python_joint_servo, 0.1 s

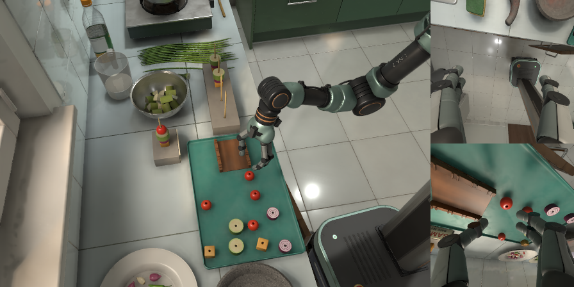R joints 14 10 101 22 -97 -113, 547 -236 92, 30 21 -93, -48 88 5, 48, tips 0 -33 145, 12 32 146, -12 32 147. L joints -21 136 122 -59 49 -61, 411 362 278, 0 0 -100, 0 -100 0, 126, tips 0 75 145, 12 -74 147, -12 -74 147. Torso joints 775. Base. Camera 768 300 1014, -12 -55 -82, -97 25 -3
right.servo_j([0.248, 0.170, 1.759, 0.387, -1.685, -1.971])
right.gripper.move(0.048)
right.move_thumb(0.000, -0.033, 0.145)
right.move_index(0.012, 0.032, 0.146)
right.move_middle(-0.012, 0.032, 0.147)
left.servo_j([-0.364, 2.377, 2.129, -1.037, 0.851, -1.061])
left.gripper.move(0.126)
left.move_thumb(0.000, 0.075, 0.145)
left.move_index(0.012, -0.074, 0.147)
left.move_middle(-0.012, -0.074, 0.147)
torso.move(0.775)
base.move(0.000, 0.000, 0.000)

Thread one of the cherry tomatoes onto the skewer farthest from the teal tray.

right.servo_j([0.240, 0.114, 1.720, 0.338, -1.642, -2.012])
right.move_middle(-0.012, 0.033, 0.146)
left.servo_j([-0.363, 2.379, 2.130, -1.036, 0.850, -1.060])
